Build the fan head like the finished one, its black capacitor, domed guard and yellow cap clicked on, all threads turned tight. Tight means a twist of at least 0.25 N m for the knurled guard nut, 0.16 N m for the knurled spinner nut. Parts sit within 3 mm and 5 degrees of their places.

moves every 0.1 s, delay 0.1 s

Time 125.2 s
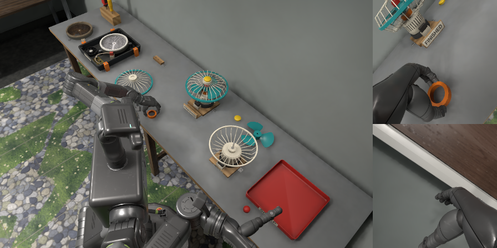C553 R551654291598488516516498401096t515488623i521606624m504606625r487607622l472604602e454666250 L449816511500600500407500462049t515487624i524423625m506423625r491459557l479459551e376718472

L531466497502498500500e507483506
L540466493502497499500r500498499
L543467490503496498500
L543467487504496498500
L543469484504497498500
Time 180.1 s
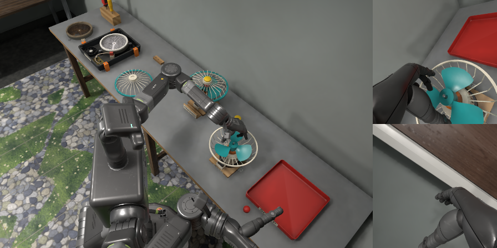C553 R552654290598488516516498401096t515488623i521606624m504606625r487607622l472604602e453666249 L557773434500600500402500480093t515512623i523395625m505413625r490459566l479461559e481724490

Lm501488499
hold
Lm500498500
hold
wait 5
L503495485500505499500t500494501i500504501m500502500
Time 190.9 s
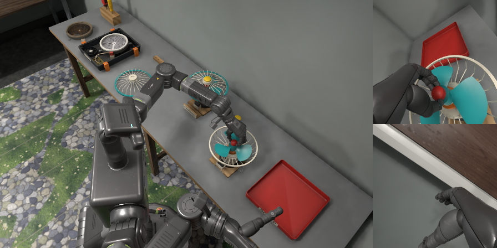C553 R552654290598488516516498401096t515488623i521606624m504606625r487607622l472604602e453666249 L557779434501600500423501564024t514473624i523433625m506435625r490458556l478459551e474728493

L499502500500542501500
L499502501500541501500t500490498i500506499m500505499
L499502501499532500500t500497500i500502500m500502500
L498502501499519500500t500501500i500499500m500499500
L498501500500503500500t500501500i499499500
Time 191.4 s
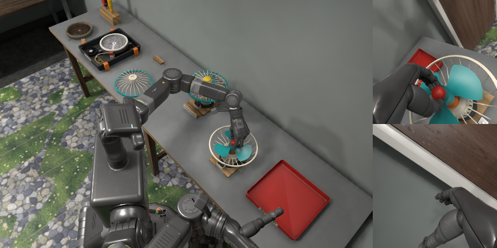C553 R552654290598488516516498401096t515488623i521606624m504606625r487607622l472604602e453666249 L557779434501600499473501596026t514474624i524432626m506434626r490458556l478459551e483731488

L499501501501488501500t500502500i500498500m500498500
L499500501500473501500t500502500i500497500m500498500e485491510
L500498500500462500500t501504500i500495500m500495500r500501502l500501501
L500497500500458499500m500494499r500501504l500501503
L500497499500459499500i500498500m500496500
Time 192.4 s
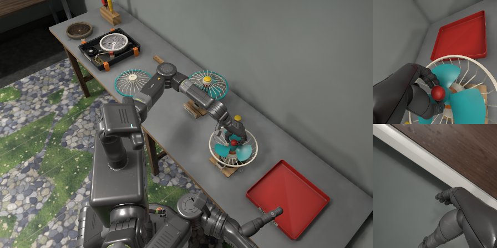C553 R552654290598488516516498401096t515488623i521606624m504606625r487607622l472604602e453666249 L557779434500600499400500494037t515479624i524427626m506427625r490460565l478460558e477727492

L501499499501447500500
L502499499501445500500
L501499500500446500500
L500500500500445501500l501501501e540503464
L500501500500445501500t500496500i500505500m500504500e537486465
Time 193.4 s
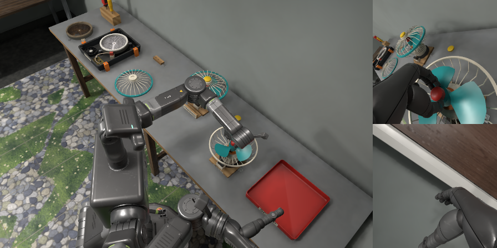C553 R552654290598488516516498401096t515488623i521606624m504606625r487607622l472604602e453666249 L557779434501600501513501401028t515477624i524435626m506433626r490460566l479461560e508721465

L499500500500516500500t501492499i499503499m500503499r500500499l500500499
L499500500499535500500t501486497i499505498m500505497r500500497l500500498e486490519
L499499500499548500500t501483496i499508497m500507497l501500497
L499499501500554500500t500485496r500500497
L499499501500555500500t500485496i499509497m500508497r500500497l501500497e466493535
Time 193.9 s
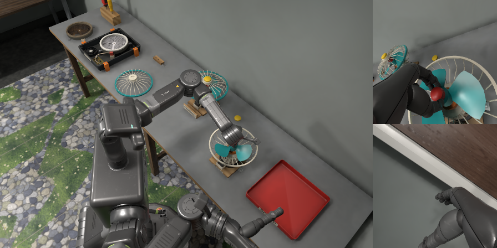C553 R552654290598488516516498401096t515488623i521606624m504606625r487607622l472604602e453666249 L557779434501600500441501419024t516474624i524435625m506434625r490460563l480461557e499717475

L499499501500554500500r500500497
L499499501500554500500r500500497l500500498
L499499501500554500500r500500497l500500498e461499528
L499499501499552500500
L499499501499546500500r500499497l500499498
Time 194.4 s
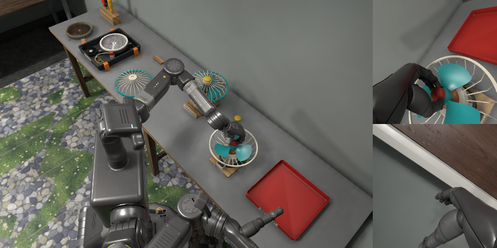C553 R552654290598488516516498401096t515488623i521606624m504606625r487607622l472604602e453666249 L557779434500600500400500495024t516474624i524435625m506434625r491460559l479461554e480716491

L500499501499540500500
L500499502499538500500
L500499502499536500500
L500499502500535500500r499499499l500499499
L501499501500536500500
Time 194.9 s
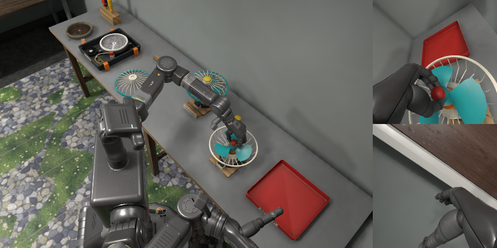C553 R552654290598488516516498401096t515488623i521606624m504606625r487607622l472604602e453666249 L557779434501600500425500566024t516473624i524435625m506434625r490459557l479460552e475718493

L501499501499538500500e512523494
L501499501499541501500t498486497m500507498r500499499e518531490
L501499501499535501500t499493499i499504499m500503499r500499500
L500499501499525501500t500501500i499500500m500499500r500501500
L500499501499514501500i500499500r500501500
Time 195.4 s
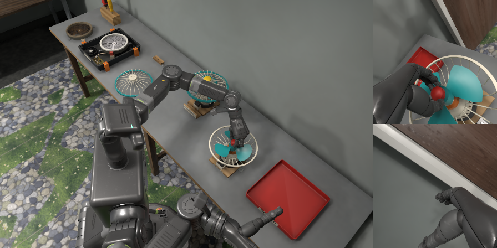C553 R552654290598488516516498401096t515488623i521606624m504606625r487607622l472604602e453666249 L557779434501600500471501596025t517474624i524434625m506433625r490458556l478459551e483727489

L500499501499506501500t500502500i500499500m500499500
Lt499502500i500498500m500498500
Lt499503500i500497500m500497500
L500499500500500500500i500497500m500496500
Lt500502500
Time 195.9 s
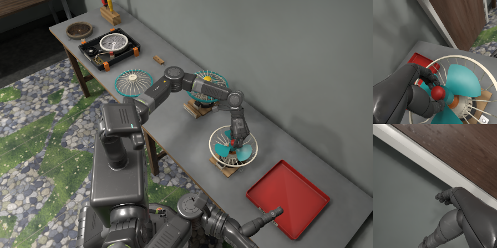C553 R552654291598488516516498401096t515488623i521606624m504606625r487607622l472604602e453666249 L557779434500600499476501597033t516477624i524430626m506430625r490459556l479459551e484728488

Lt500501500i500498500r500500503l500501502
L500500499500496500500t499501500i500498500m500499500r500501503l500501505
L500500500500489500500r500501507l500501505
L499499500500478500500t499501500
L499499501500467500500
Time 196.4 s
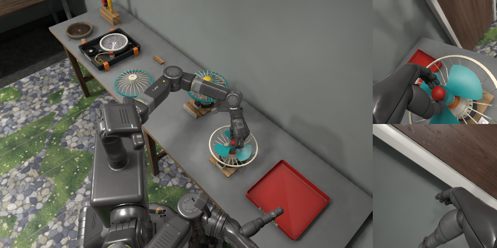C553 R552654290598488516516498401096t515488623i521606624m504606625r487607622l472604602e453666249 L557779434500600499460501592036t516479624i524427626m506428625r490460562l478460556e481727490

L499499500500461500500r500500502l500500502
L499499499500460500500r500500502
L500499499500462500500e492490504
L500499499500462500500r500500502l501500501
L500499500500461500500l501500501
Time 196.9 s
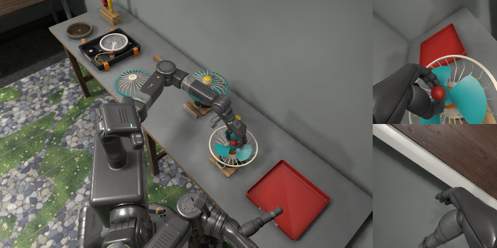C553 R552654290598488516516498401096t515488623i521606624m504606625r487607622l472604602e453665249 L557779434500600500410500544037t515479624i524427626m506428625r490460565l478460558e474723494

L501500500500460500500
L501499500500457500500
L501499499500451500500
L502499500500446500500
L502500500500445500500e540503472
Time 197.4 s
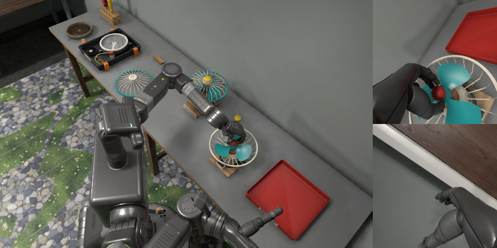C553 R552654290598488516516498401096t515488623i521606624m504606625r487607622l472604602e453665249 L557779434500600500408500462037t515479624i524427626m506428625r490460566l479460559e485725488

L501499500501445500500
L500499500501445500500e539502465
L499500499500445501500t500495500i500506500m500505500e537489462
L500500500500445501500e532475463
L500498500501452501500i500506500m500505500e525473467
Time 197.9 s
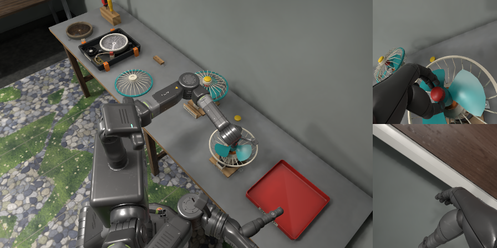C553 R552654290598488516516498401096t515488623i521606624m504606625r487607622l472604602e453665249 L557779434501600500493500400029t515476624i524432626m506432625r490460566l479460559e504721470

L499498500501467501500t500499500i499506500m500505500e515485478
L500498501500485500500t500501500i499506500m500505500
L499499501499502500500t500497499i499503499m500502499
L499500501499520500500t501490498i499504498m500504498r500499498l500500499
L499500500500538500500t501483496i499506498m500506497r500500497l500500497e486489518
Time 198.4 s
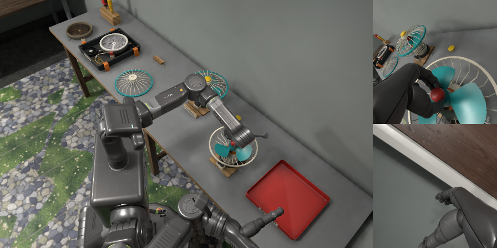C553 R552654290598488516516498401096t515488623i521606624m504606625r487607622l472604602e453666249 L557779434501600500501500400026t515476624i524435626m506434625r490460566l479460559e506717466

L499499500500550500500t501483496i499507498
L499499501500554500500i499508498m500507498r500500497
L499499501500554500500t500484496m500507497r500500497l501499498e466494533
L499499501500555500500r500500497l501499498
L499499501500555500500r500500497l501499498
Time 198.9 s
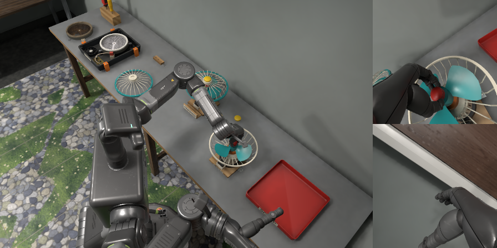C553 R552654290598488516516498401096t515488623i521606624m504606625r487607622l472604602e453665249 L557779434500600500418500442024t516474624i524435626m506434625r490460561l479460555e491712482

L499500502500555500500t499485496r500500497l500500498e459502529
L499499502499552500500
L499499502499545500500r500499497l500500498
L500500502499539499500
L500500502499536500500e491498504
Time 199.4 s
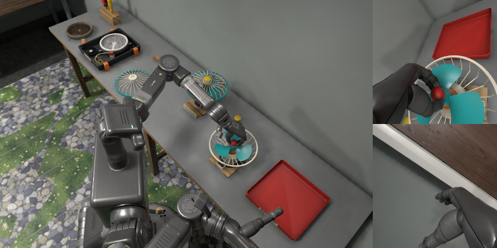C553 R552654290598488516516498401096t515488623i521606624m504606625r487607622l472604602e453666250 L557779434500600500404500527024t516473624i524434626m506433625r491459557l479459552e476714492

L501499502500534500500t498486496r499499499l500499499
L501499502500533500500
Re500499500 L501499502499533500500e504520500
L502499502499537500500m500508497r500498499e509531497
L501499502499540500500e516530492
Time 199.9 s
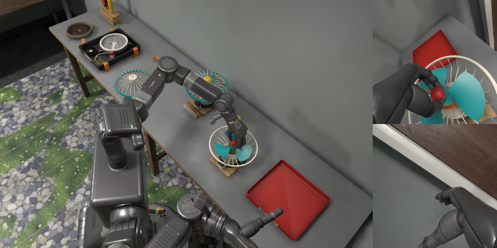C553 R552654290598488516516498401096t515488623i521606624m504606625r487607622l472604602e453666250 L557779434500600500445500584024t516473624i524434626m506433625r490458556l478458551e478720492

L501499502499537500500t499493499i499504499m500504499r500499500
L502499501499526500500t500501500i500501500m499500500r500501500
Li500499500m500499500
L501499501500496500500t499501500i500498500m500498500r500501500
L500499501500481500500t499501500i500498500m500497500
